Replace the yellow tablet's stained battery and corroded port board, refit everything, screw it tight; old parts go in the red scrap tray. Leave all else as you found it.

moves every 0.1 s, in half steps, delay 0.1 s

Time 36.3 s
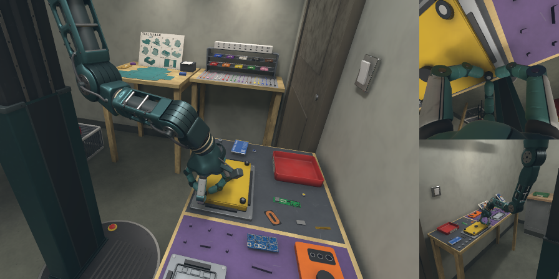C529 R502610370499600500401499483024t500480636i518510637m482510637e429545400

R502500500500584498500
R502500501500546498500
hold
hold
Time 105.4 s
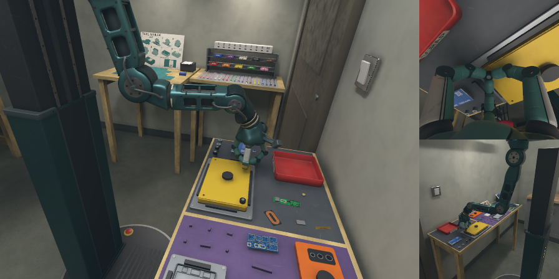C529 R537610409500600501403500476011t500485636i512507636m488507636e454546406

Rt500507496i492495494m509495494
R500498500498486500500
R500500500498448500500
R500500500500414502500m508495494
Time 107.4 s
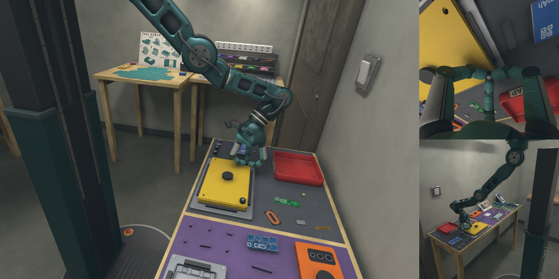C529 R537610409500600500585500552011t500486636i512507636m489507636e492526412

R498500500500384500500
R498500500500382498500
R498498500500382498500
R498498500500382498500
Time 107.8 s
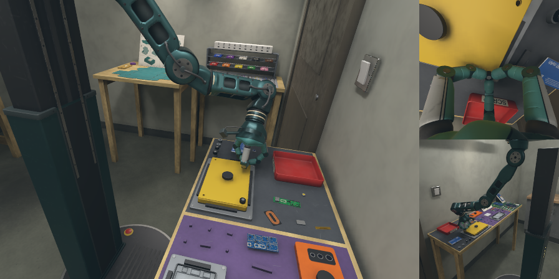C529 R537610409499600500508500600011t500486636i512507636m488507636e478536414

R498500498500384498500
R498500498502384498500
R498498498502382498500
R498498498502384498500t500508495i489492490m511492491
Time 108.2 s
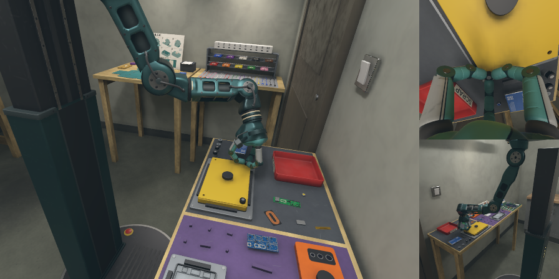C529 R537610409499600500431499573011t500486636i512507636m488507636e463543411

R498498498502390498500
R498500500502398498500
R500498500501426496500
R500498500503466495500
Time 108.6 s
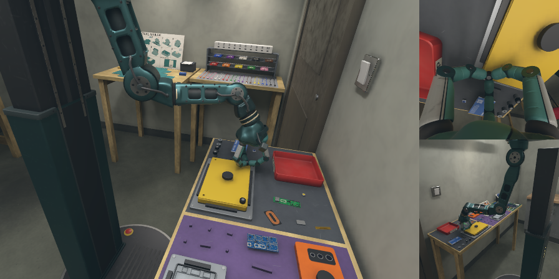C529 R537610409499600499402499522011t500486636i512507636m488507636e455545408

hold
R500498500502500500500
hold
Ri489492490m511493491
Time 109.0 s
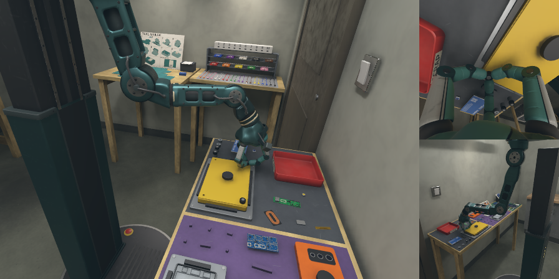C529 R537610409499600500402499518011t500486636i512507636m488507636e454545408

R500498500502504498500t500504498i494496496m506496496
R500498500502510498500t500499500i499500500m501500500
R500498500500524500500i501500500m499500500
R500500500500542500500t500498500i502501500m499501500
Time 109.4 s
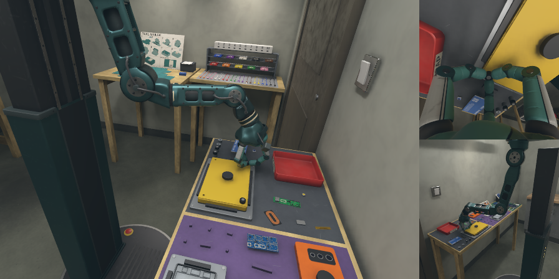C529 R537610409500600500404500526013t500484637i512507637m487507637e455545408

R500500500500566500500t500498499i502501499m498501499
R500500500500590500500t500497499i503502499m497501499
R502500500500606500500t500495500i504502500m495503500
R502500502500612500500t500497501i504502501
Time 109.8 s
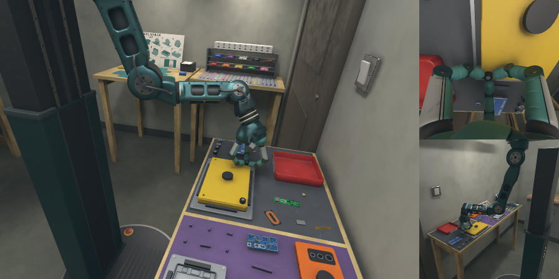C529 R537610409500600501443500582022t500480636i516509636m483510636e461544411

R502500502500612500500
R502500502500612500500m499500500
R500500502500612500500
R500498500500612502500
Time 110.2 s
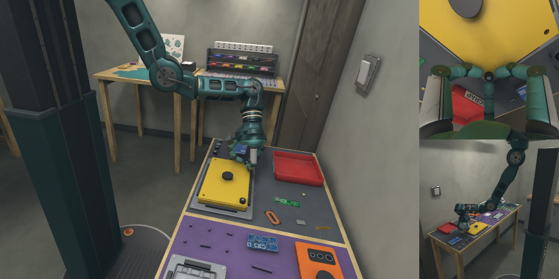C529 R537610409501600500510499600025t500479637i518510636m482511637e475538414

R500498498500610502500
R502500500500610502500
R502500500500612500500
R502498498500612500500
